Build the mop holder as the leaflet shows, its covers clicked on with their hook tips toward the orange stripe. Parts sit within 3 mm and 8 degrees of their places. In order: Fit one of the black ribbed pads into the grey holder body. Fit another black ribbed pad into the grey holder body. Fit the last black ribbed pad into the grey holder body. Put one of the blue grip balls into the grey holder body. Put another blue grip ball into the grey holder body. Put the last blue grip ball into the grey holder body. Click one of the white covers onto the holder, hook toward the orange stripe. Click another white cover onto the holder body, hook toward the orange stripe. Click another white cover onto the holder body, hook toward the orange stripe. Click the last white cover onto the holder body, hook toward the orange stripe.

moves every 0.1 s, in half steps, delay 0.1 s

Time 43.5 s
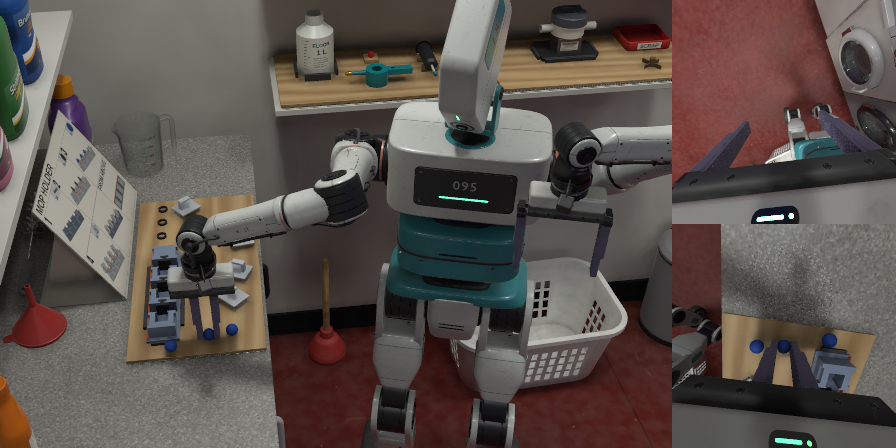C538 R425823572500600500401500486023e495730567 L593761553500600500402500518128e664707575

R494468502
R478454506
R460448510
R438462517e444484514
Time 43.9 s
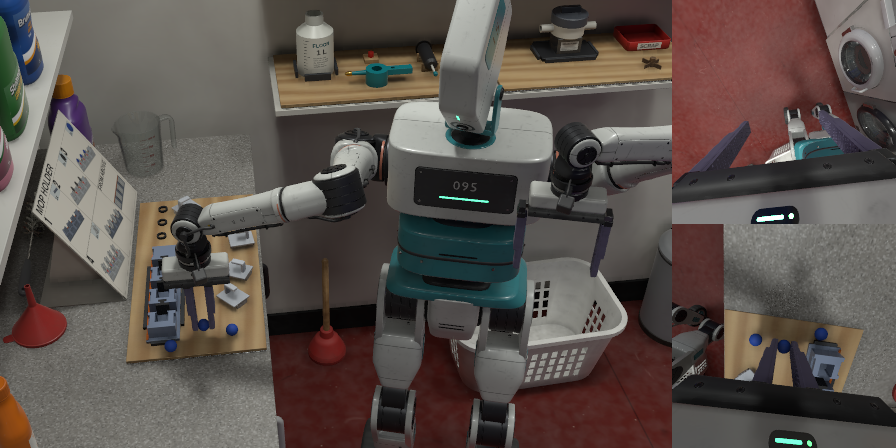C538 R421816573500600500401500486023e494727568 L593761553500600500402500518128e664707575

R422482523e426496517
R420496523e424504519
R428502521
R448506514
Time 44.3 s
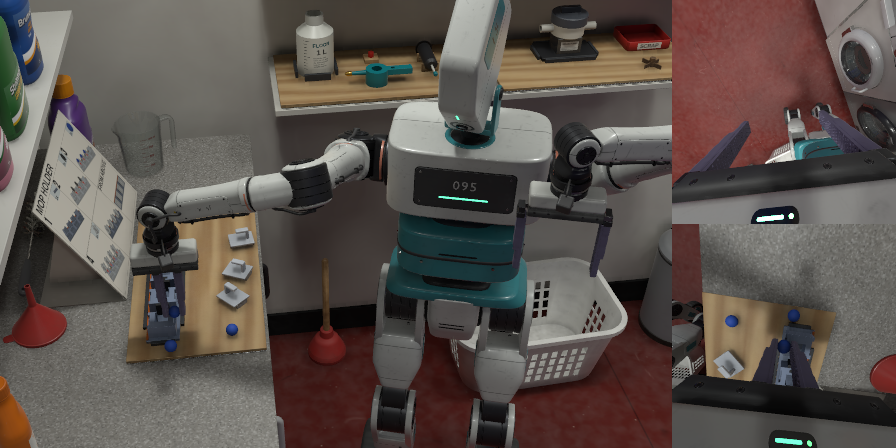C538 R405812578501600500401501486023e479726571 L593761553500600500402500518128e664707575

R470508508
R488506502
R496502500
R500500500
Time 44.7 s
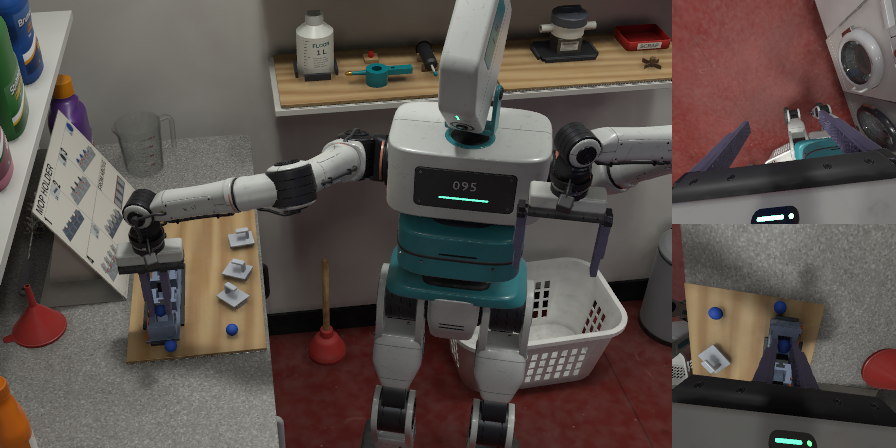C538 R399813579500600500401500486023e472728573 L593761553500600500402500518128e664707575

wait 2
R500504498
R500508498
R500512500
R500512500
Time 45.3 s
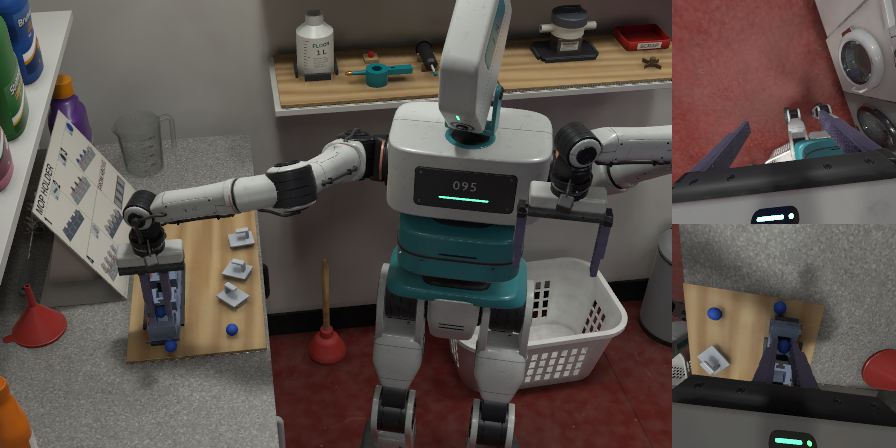C538 R399814579500600500401500486023e472728573 L593761553500600500402500518128e664707575

R500508500
R500506500500500500510
hold
hold
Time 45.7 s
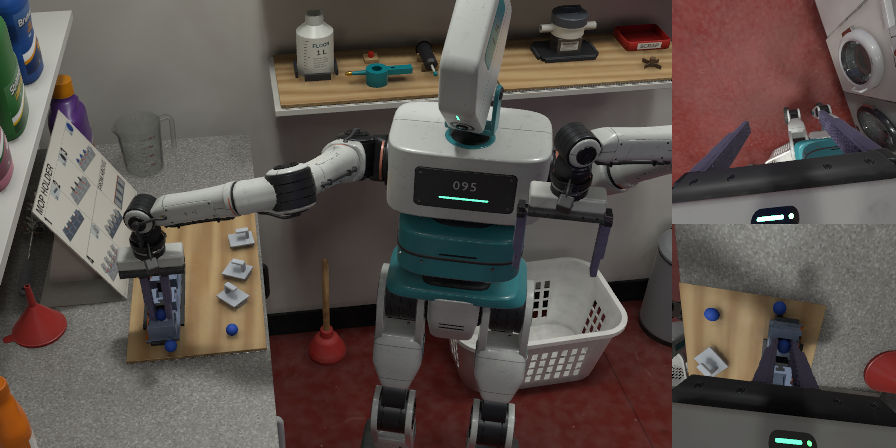C538 R399816579500600500401500486023e472729573 L593761553500600500402500518128e664707575

hold
hold
hold
hold
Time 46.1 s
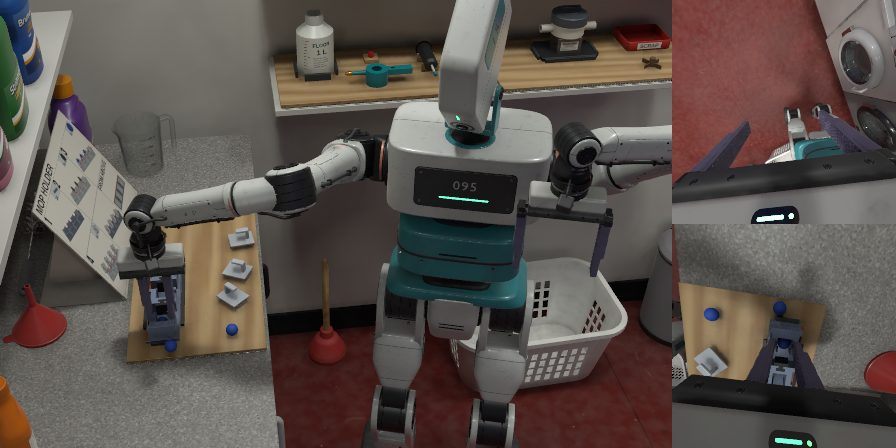C538 R399816579500600500401500486033e472729573 L593761553500600500402500518128e664707575

hold
R506484490
R512470474500500500507
R524474448
R533488430
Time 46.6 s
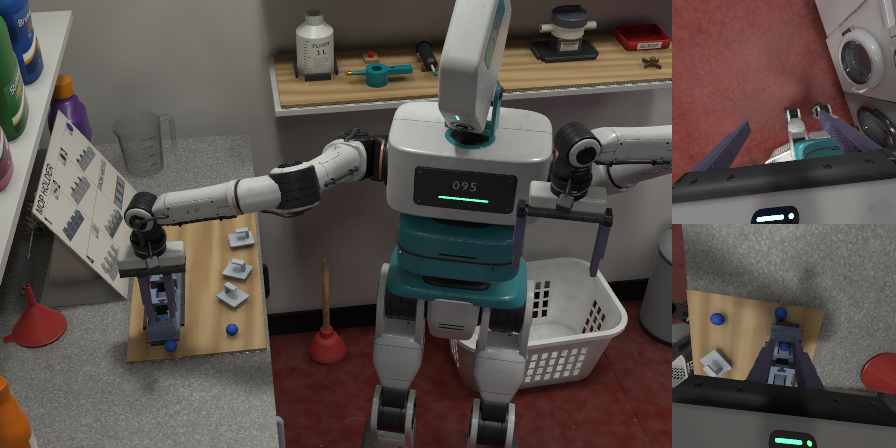C538 R401812575500600500401500486033e473728572 L593761553500600500402500518128e664707575

R529502440
R518510462
R508508482
hold
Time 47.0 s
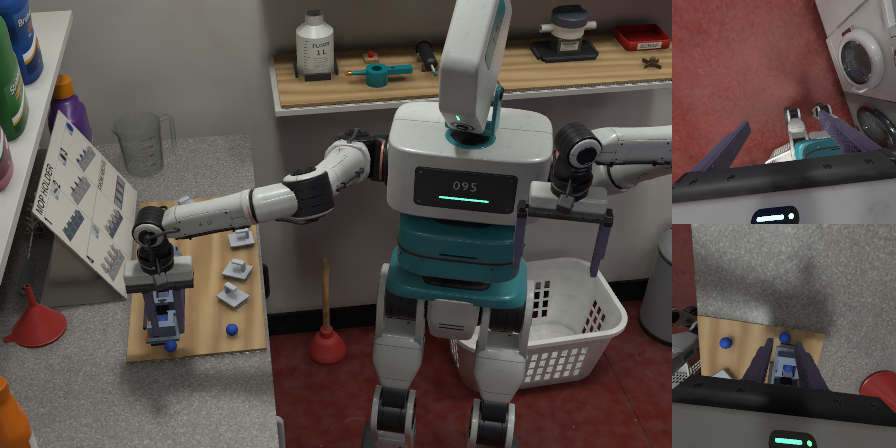C538 R406813564500600500401500486040e480730570 L593761553500600500402500518128e664707575

hold
R500500500
R500502500
R498512500
R496524500
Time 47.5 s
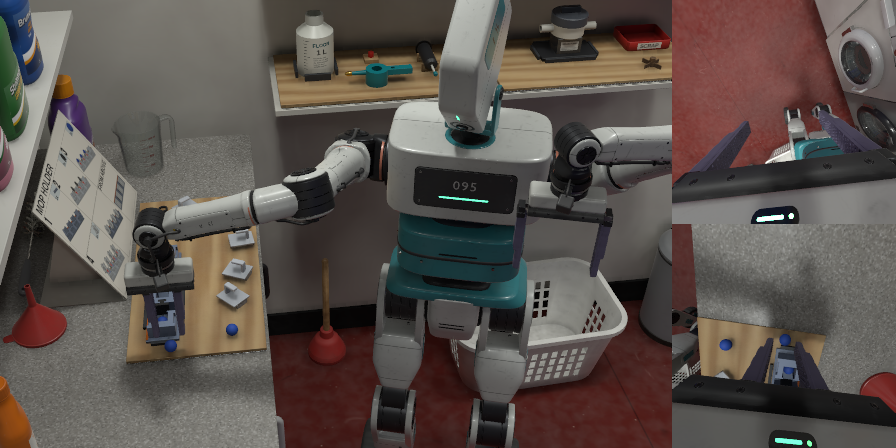C538 R406813564500600500401500486040e480730569 L593761553500600500402500518128e664707575

R496536500
R498544500
R498536500
R498524500
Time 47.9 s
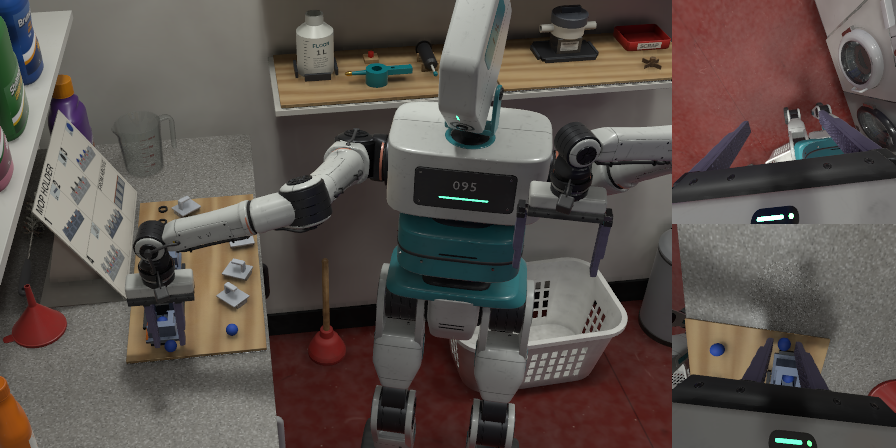C538 R406821564500600500401500486040e478734569 L593761553500600500402500518128e664707575

R500512500
hold
hold
R500498500500500500460
hold
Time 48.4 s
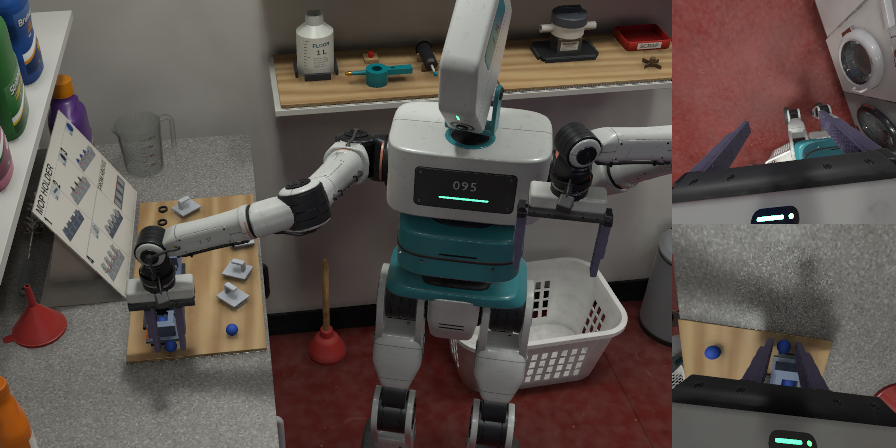C538 R406823564500600500401500486040e478736568 L593761553500600500402500518128e664707575

hold
R500500500
hold
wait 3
R500484500
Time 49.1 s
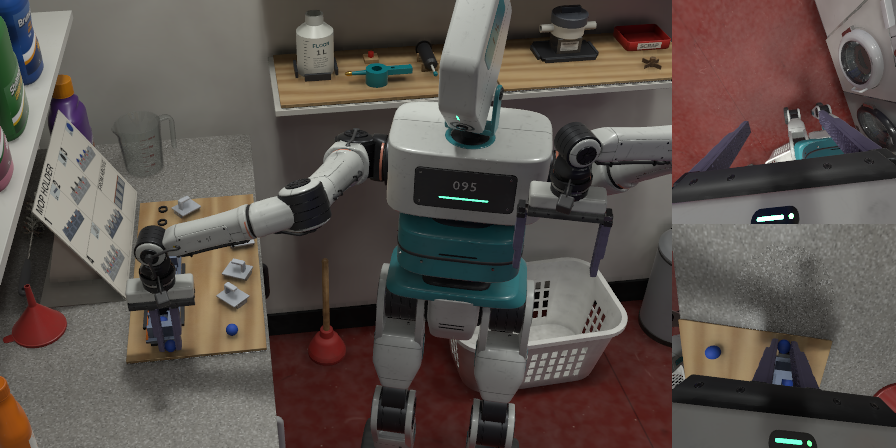C538 R406823564500600500401500486023e478736568 L593761553500600500402500518128e664707575

R498466504
R496448516e500466510
R492440534e496460514
R485452560e488466516
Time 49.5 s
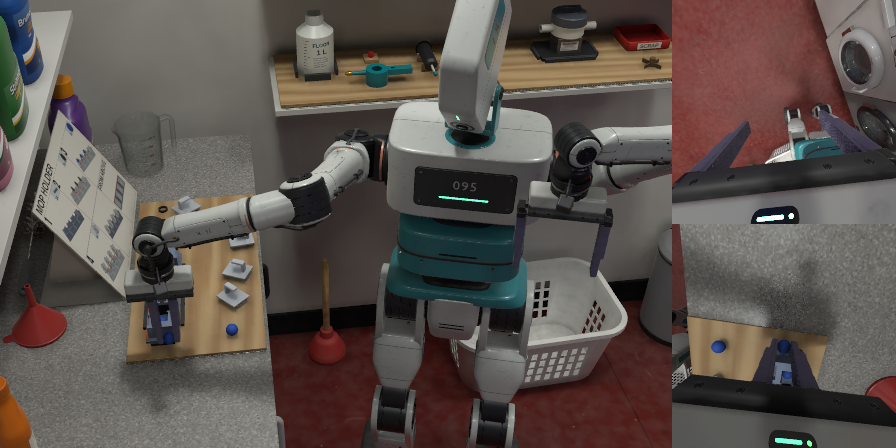C538 R405817565500600500401500486023e478732569 L593761553500600500402500518128e664707575

R479474580e476476518
R475490588e470482520
R475500588e466488520
R477504582e466490520
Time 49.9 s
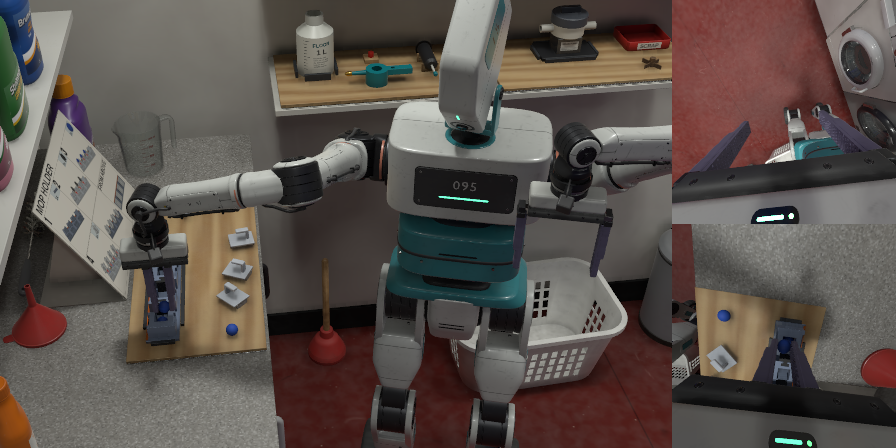C538 R401810581500600499401500486023e474725574 L593761553500600500402500518128e664707575

R481510572e468494518
R486514550e476500512
R492518528e486506506
Re494506500
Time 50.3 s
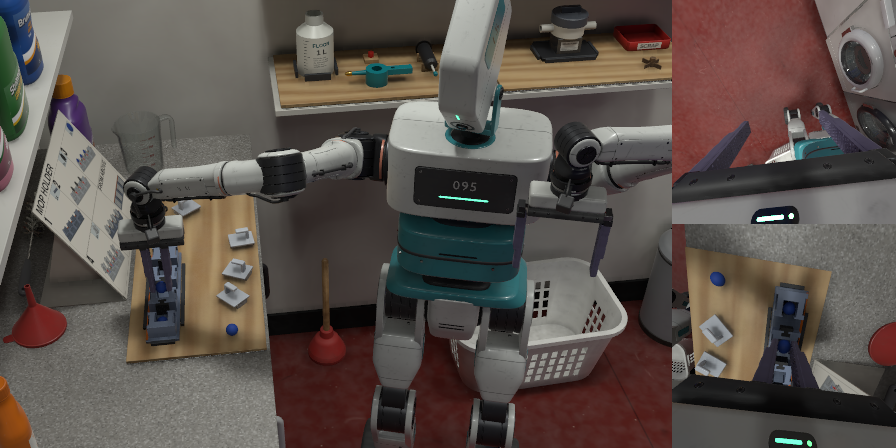C538 R397812596500600499401500486023e467724578 L593761553500600500402500518128e664707575

R500504502
R500500500
hold
hold
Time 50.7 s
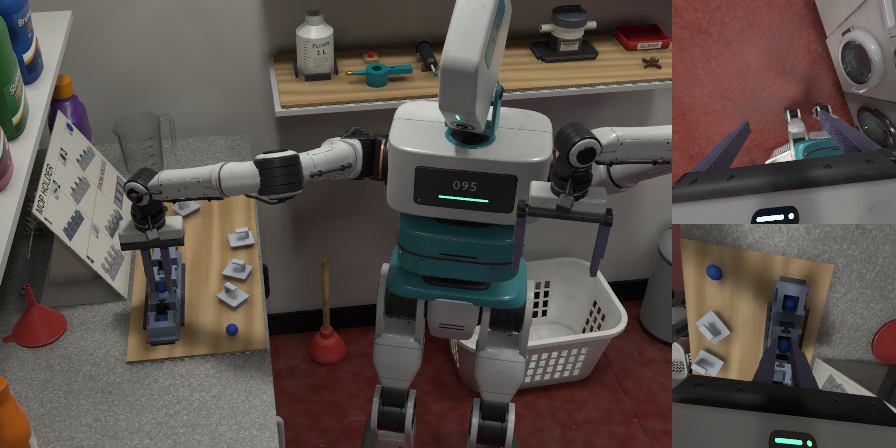C538 R397813598500600500401500486023e466725578 L593761553500600500402500518128e664707575

R500504500
R500508498
R500510500
R500512500
R500510500
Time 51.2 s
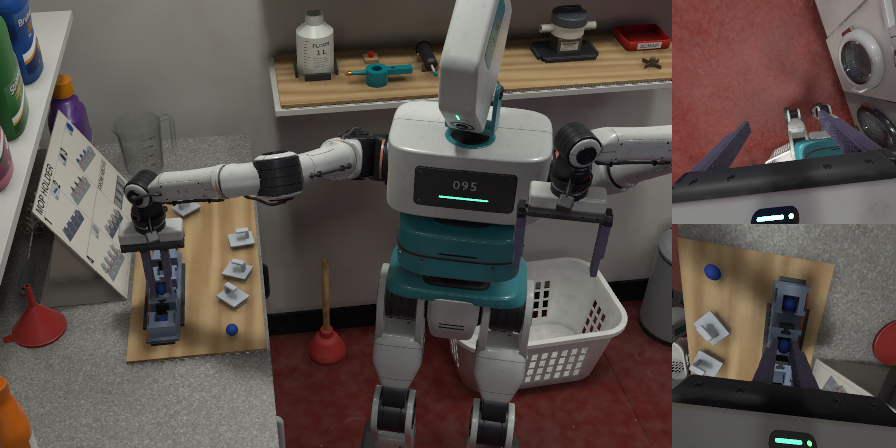C538 R396814598500600500401500486023e465725578 L593761553500600500402500518128e664707575

R500506500500500500510
hold
R500502500
hold
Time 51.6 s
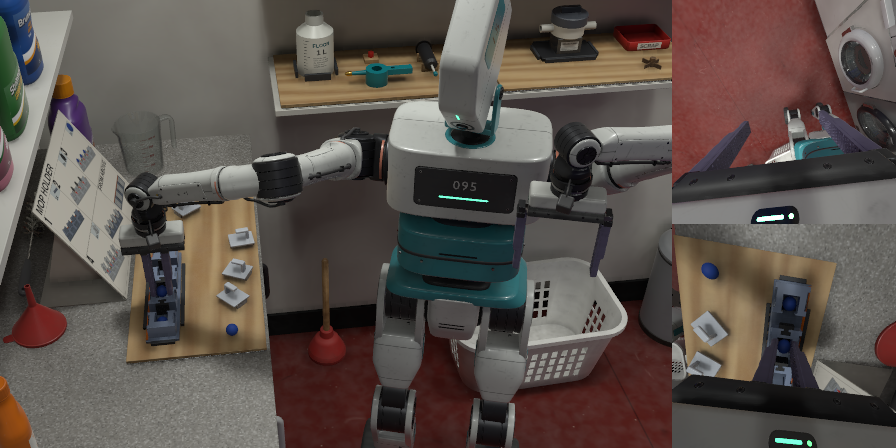C538 R396816598500600500401500486029e465726577 L593761553500600500402500518128e664707575

hold
hold
R508486496
R522474488500500500507
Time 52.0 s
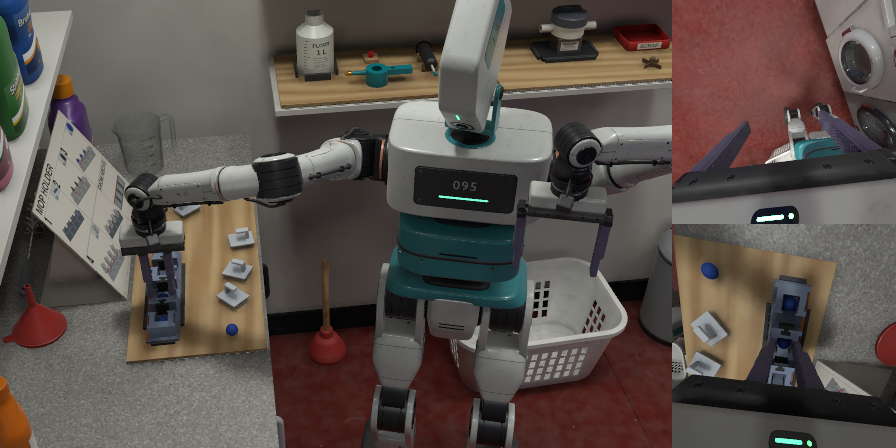C538 R397816598500600500401500486033e465726577 L593761553500600500402500518128e664707575

R546474476
R568484463
R580492457
R586498455e588488479
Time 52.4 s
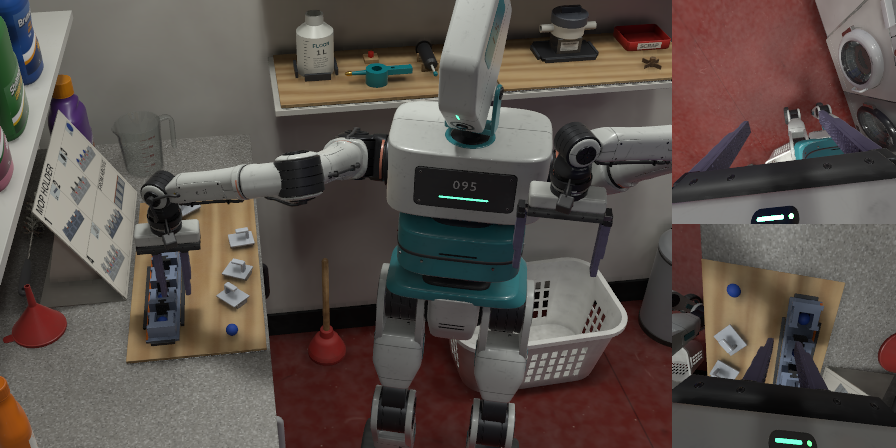C538 R408811591500600500401500486040e476723574 L593761553500600500402500518128e664707575

R588500453e590490485
R586500455e590498487
R580502457e584502491
R572504461e574504497
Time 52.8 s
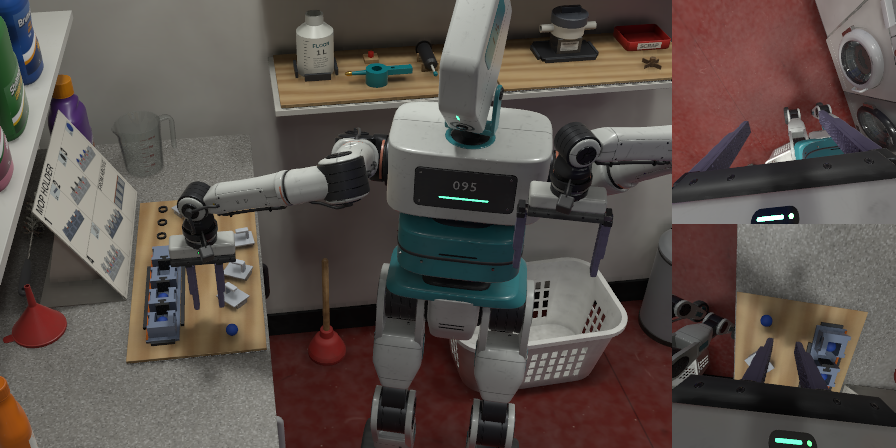C538 R427811581499600500401499486040e496721570 L593761553500600500402500518128e664707575

R552506474e552504500
R532508484e530504500
R514506492
R504502498
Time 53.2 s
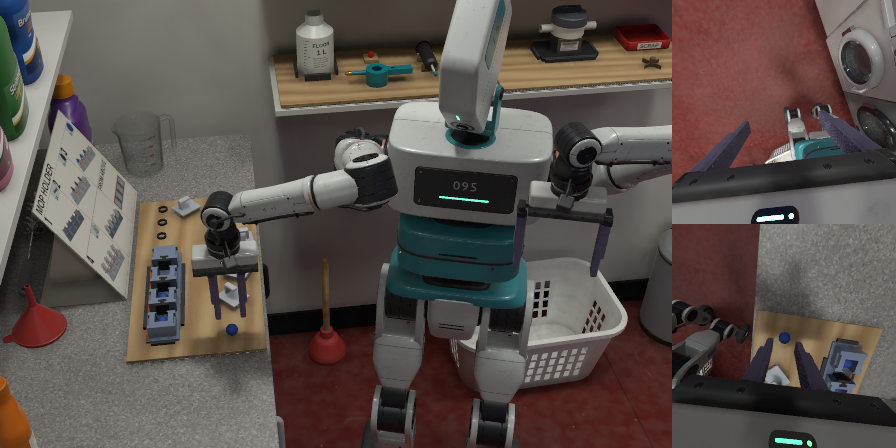C538 R437813576500600500401500486040e508722569 L593761553500600500402500518128e664707575

R500500500
hold
R500502500
R498512498
R496526498
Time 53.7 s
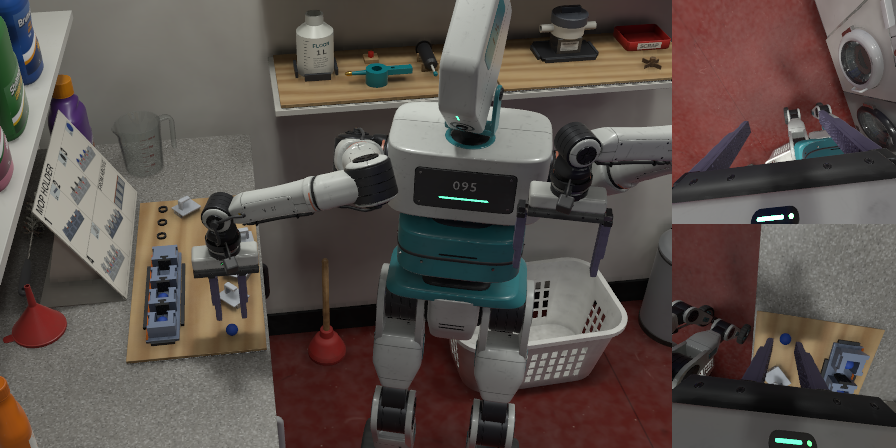C538 R437813576500600500401500486040e508723569 L593761553500600500402500518128e664707575

R496536498
R498542500
R498536500
R498524500
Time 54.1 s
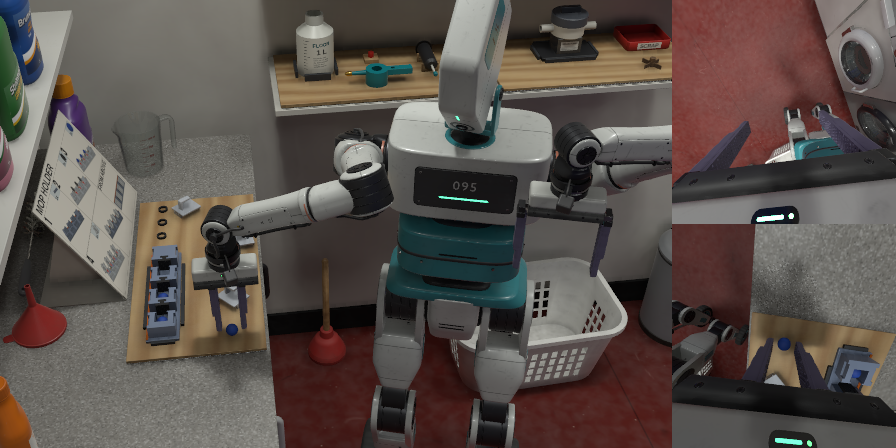C538 R436821576500600500401500486040e506726568 L593761553500600500402500518128e664707575

R500512500
hold
hold
R500500500500500500460
hold
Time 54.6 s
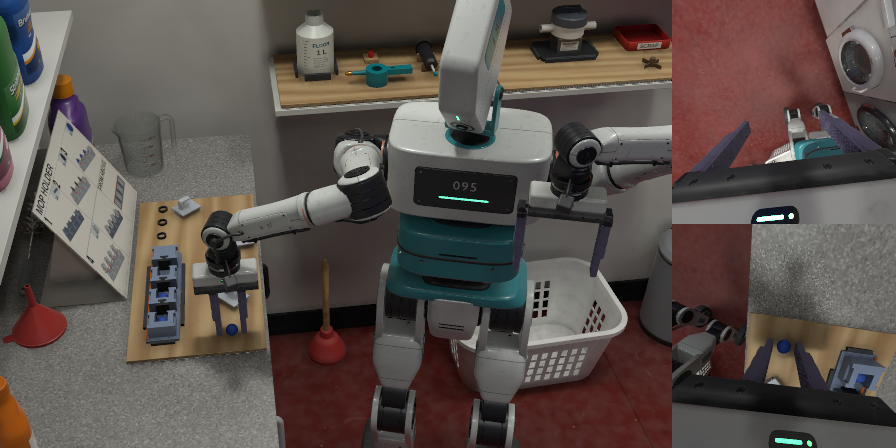C538 R436824576500600500401500486040e505728567 L593761553500600500402500518128e664707575

hold
hold
hold
hold
hold
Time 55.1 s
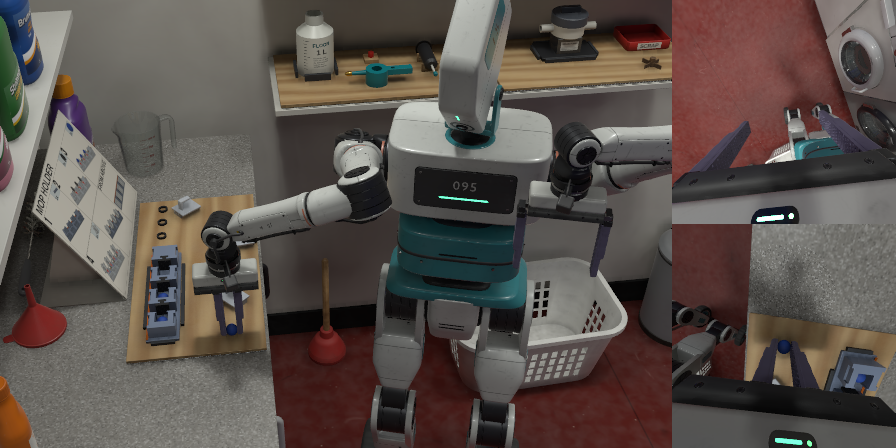C538 R436824576500600500401500486023e505728567 L593761553500600500402500518128e664707575

hold
R498480502
R492458506
R474448524
R454450544e456468512
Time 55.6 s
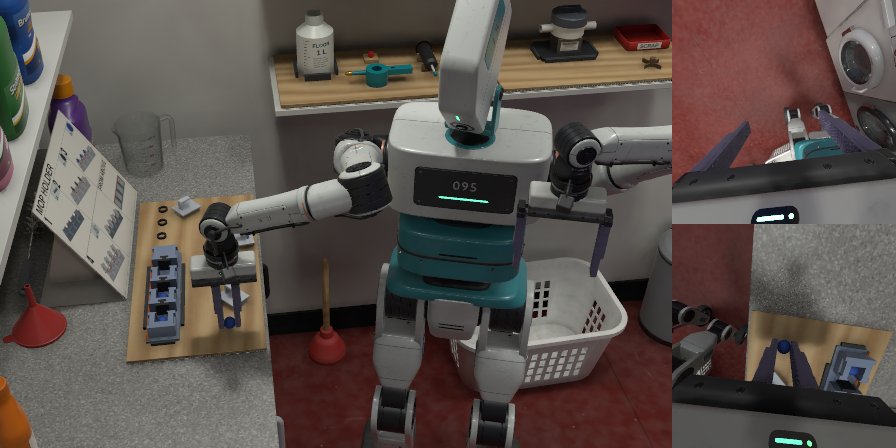C538 R435818577500600500401500486023e506726568 L593761553500600500402500518128e664707575

R437468561e432470515
R425488571
R423498575
R423500573
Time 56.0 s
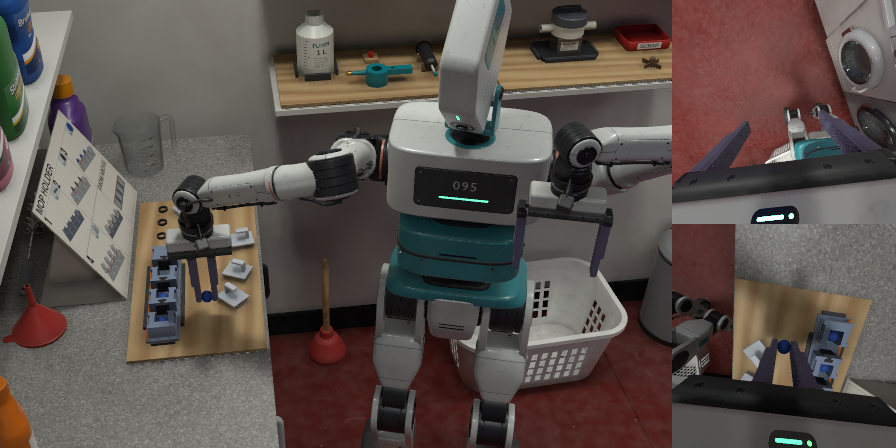C538 R420812591501600500401501486023e491720571 L593761553500600500402500518128e664707575

R423500573
R423500575
R425502571
R433502565e428504541
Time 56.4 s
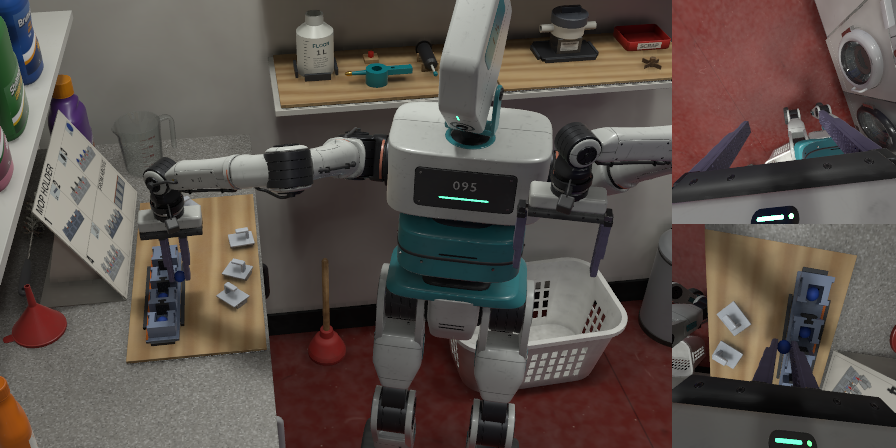C538 R404812607501600500401501486023e471721577 L593761553500600500402500518128e664707575

R450506546e448504532
R468508528e470506518
R486506512e488504506
R496502504
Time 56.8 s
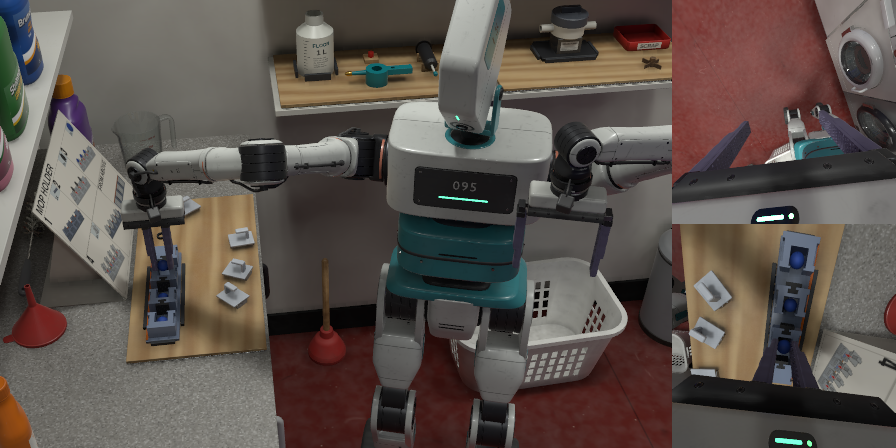C538 R394813616501600500401501486023e458722584 L593761553500600500402500518128e664707575

R500500500
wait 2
R502504498
R502508498
R500510500
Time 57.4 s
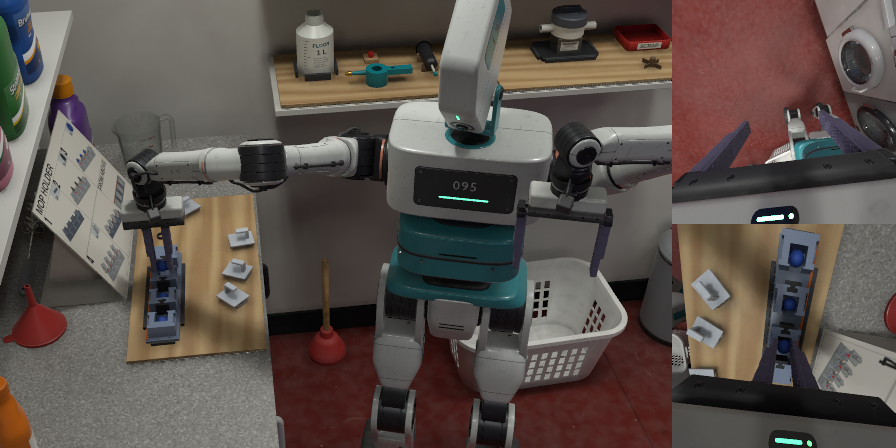C538 R394814616500600500401500486023e458723584 L593761553500600500402500518128e664707575

R500512500
R500510500
R500506500500500500510
hold
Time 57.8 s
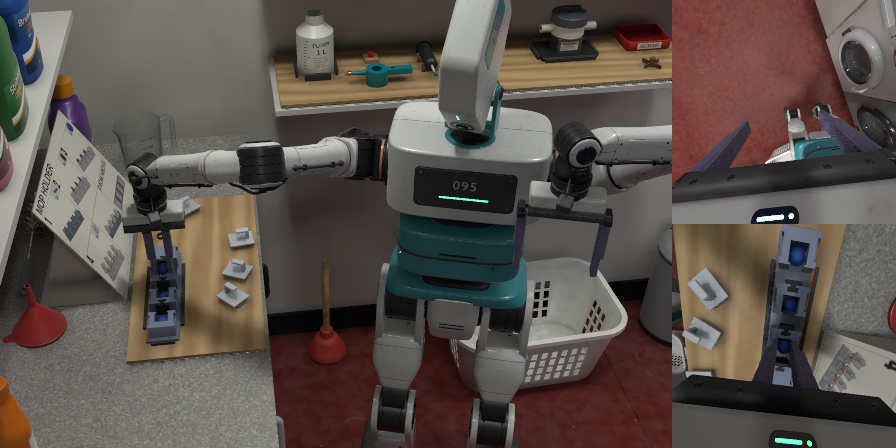C538 R394816616500600500401500486023e457724584 L593761553500600500402500518128e664707575

hold
R500500500
hold
hold
R502482500500494500500
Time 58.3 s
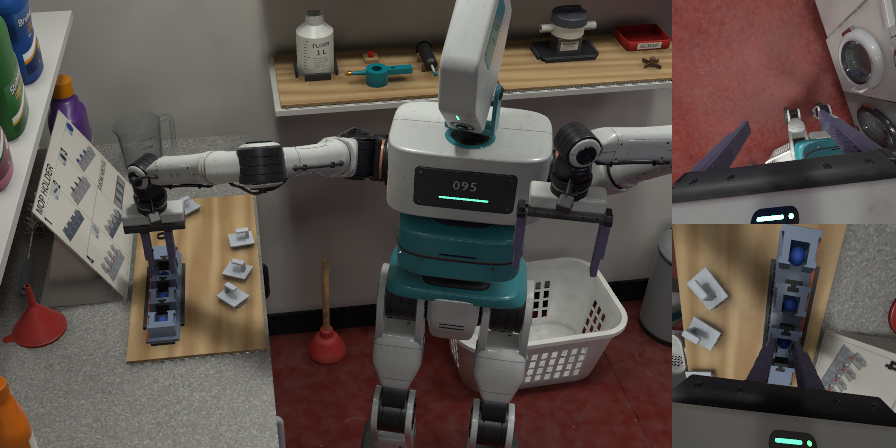C538 R394816616500600500401500486033e457724584 L593761553500600500402500518128e664707575

R508464498500488500497
R526452492500480500500
R544450486500470500500
R562466479500466500500
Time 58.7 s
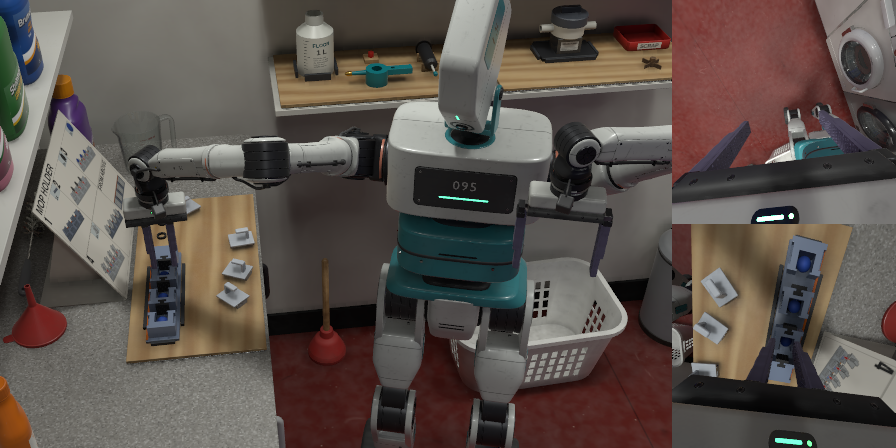C538 R397810615500600500403500477033e461720584 L593761553500600500402500518128e664707575

R574484475502464500500
R580494473502462498500e574470483
R582498473500464498500
R580502473500464498500
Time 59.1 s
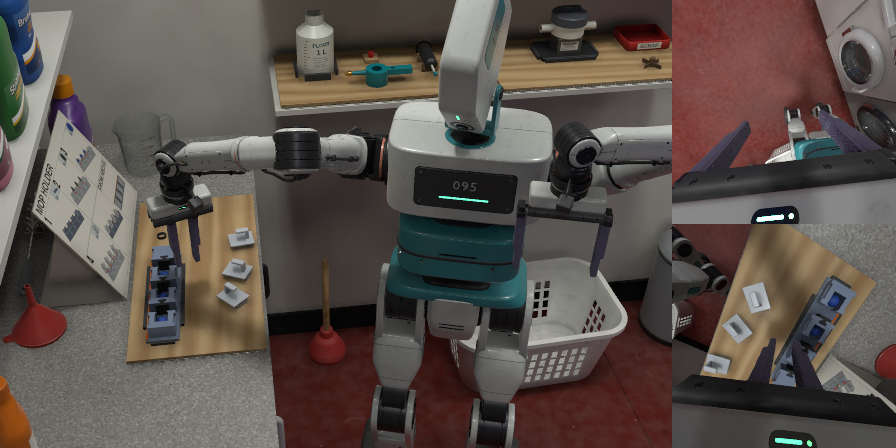C538 R412805610499600500413500451030e476712580 L593761553500600500402500518128e664707575

R578506475500464498500
R572518477500466498500
R560530481500468498500
R536534488500478498500
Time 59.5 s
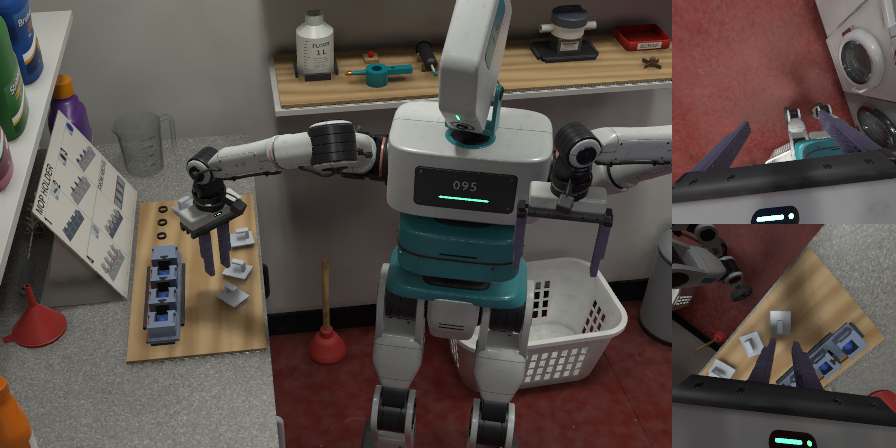C538 R429807605499600500429500430030e492709578 L593761553500600500402500518128e664707575

R514532494500490500500
R504520498
hold
hold
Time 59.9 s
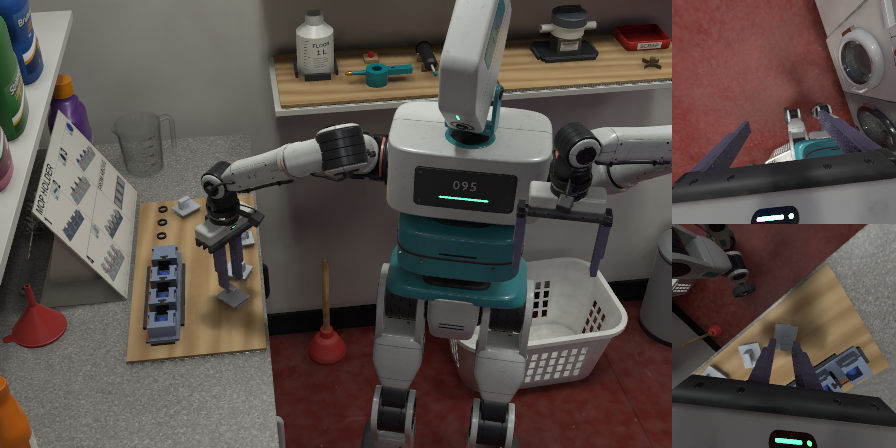C538 R434813603500600500437500422030e495710576 L593761553500600500402500518128e664707575

hold
R498510498
R498522498
R498532498e482508498
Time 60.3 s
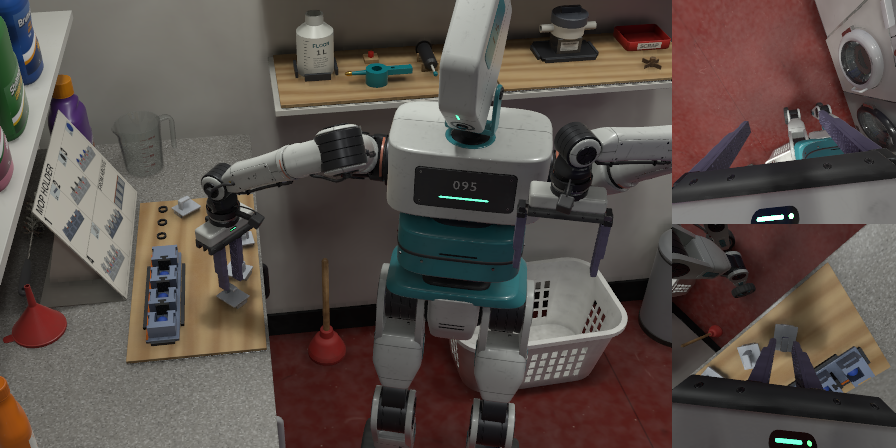C538 R434814603500600500437500423030e495711576 L593761553500600500402500518128e664707575

R498534498
R498528500
R500520500
hold
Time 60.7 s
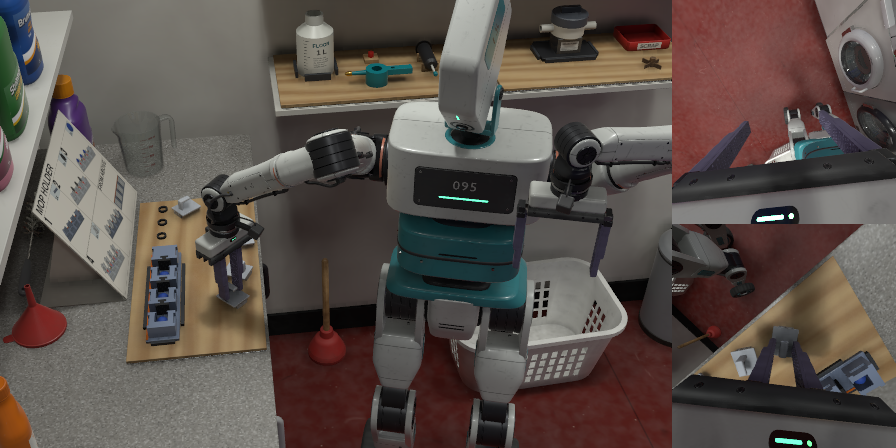C538 R433821603500600500437500423030e491713575 L593761553500600500402500518128e664707575

hold
hold
R500500500500500500470
hold
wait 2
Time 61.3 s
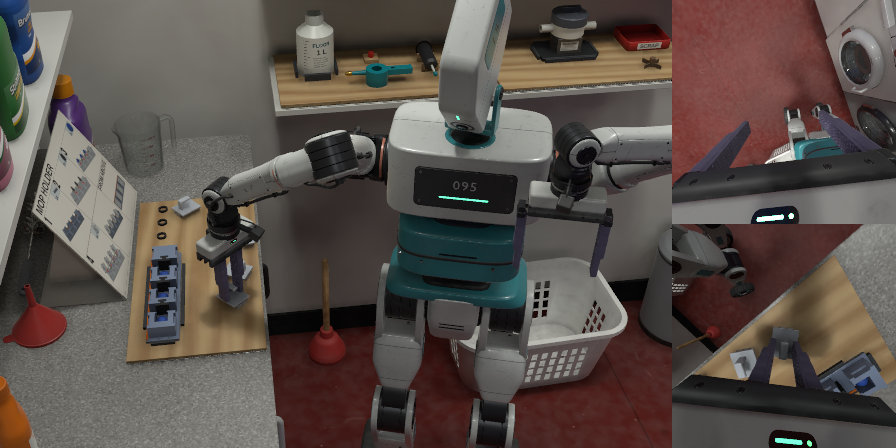C538 R433822603500600500437500423030e491713575 L593761553500600500402500518128e664707575

hold
hold
hold
hold
R500486500500508500500
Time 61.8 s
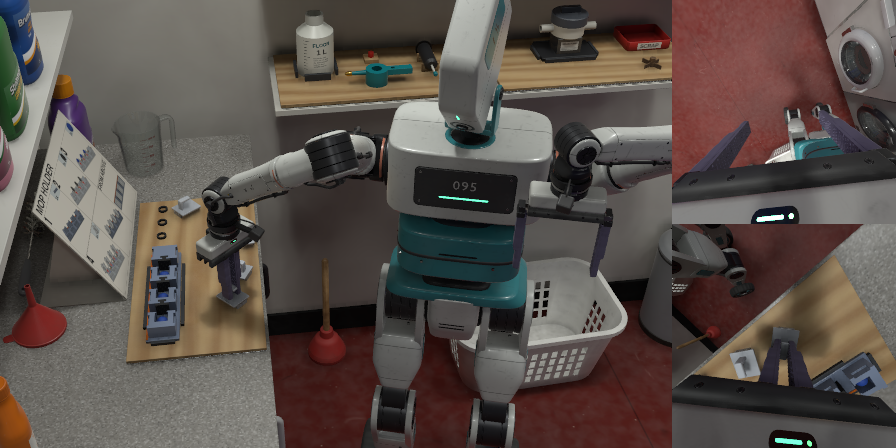C538 R433822603500600500437500423013e490713575 L593761553500600500402500518128e664707575

R498472500500520500500
R496466500500538500500
R492464498500554500500
R486464496500560498500
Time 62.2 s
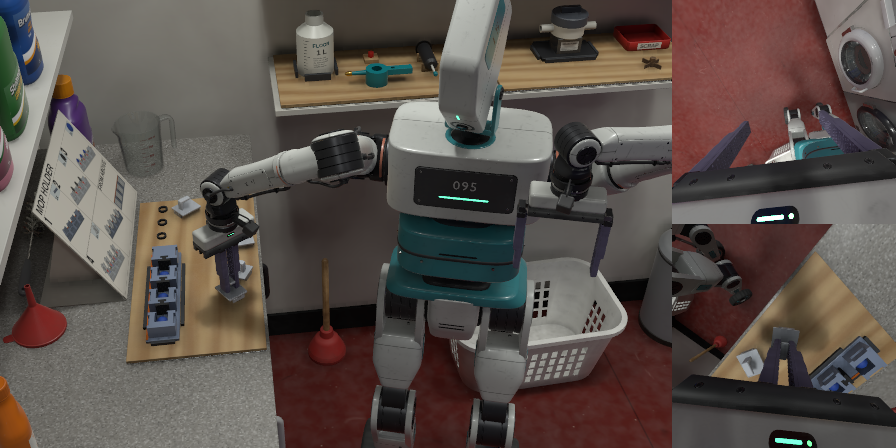C538 R433816603500600500421500438013e493713575 L593761553500600500402500518128e664707575

R480468496500562498500
R472474496500564500500e488512494
R464480492500566500500e482512494
R460488492500566500500e474518494
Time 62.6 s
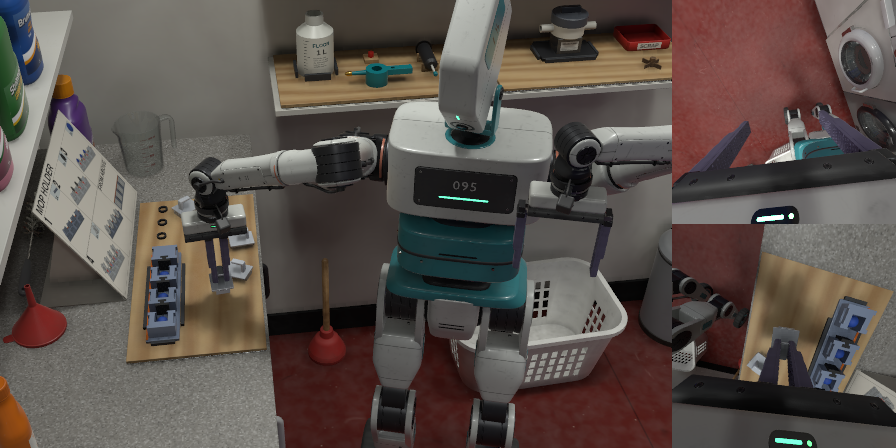C538 R428809601500600500402500482013e493715573 L593761553500600500402500518128e664707575

R460494492500564500500
R460496492500564502500
R460498492500566502500
R458500492500566500500
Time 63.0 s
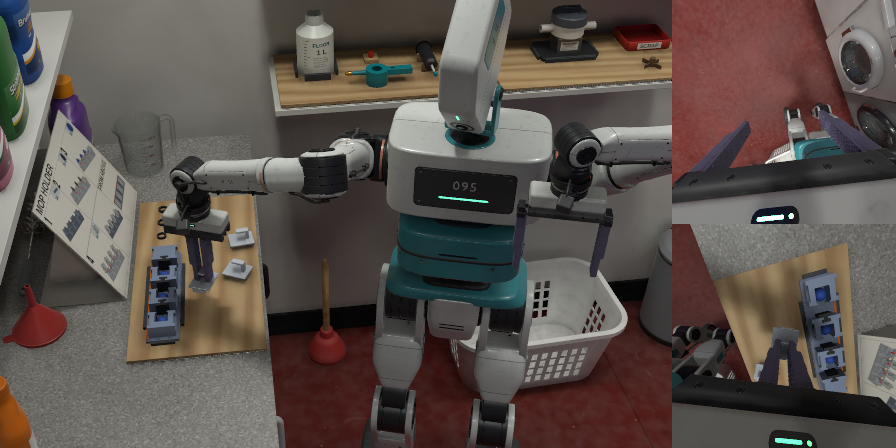C538 R419807600500600501405500531013e487720572 L593761553500600500402500518128e664707575

R458502492500564500500
R458502492498564502500e466518502
R460500492498564502500e468516504
R460500492500566500500e470520502
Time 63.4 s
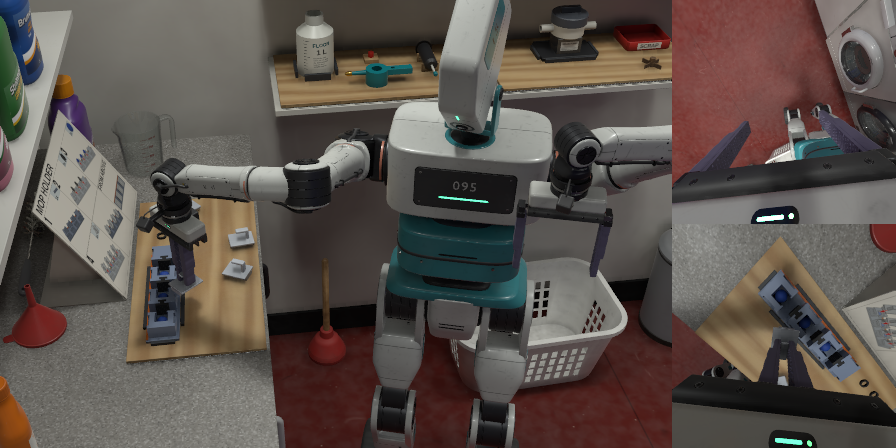C538 R410808598500600500431500573013e479726571 L593761553500600500402500518128e664707575

R460504492500564500500
R460506492500560502500
R464508492500556502500
R474514494498538500500
